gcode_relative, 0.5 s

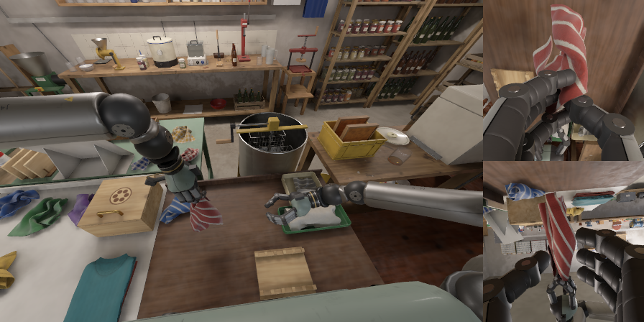R 406 -150 200, 0 94 -34, -100 0 0, 26, tips 0 -23 144, 23 21 146, 0 21 146, -23 21 146. L 428 105 322, 0 -20 -98, 100 -1 0, 0, tips 0 5 145, 23 3 144, 0 -10 149, -23 6 144. Base. Camera 134 -10 779, 68 -7 -73, -11 -99 0

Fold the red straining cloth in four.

T1 G91 G1 X0.0 Y0.0 Z0.0 A0.0 B0.0 C0.0 S25.9
T2 G91 G1 X-1.1 Y1.3 Z2.0 A-0.2 B0.4 C0.2 S0.0
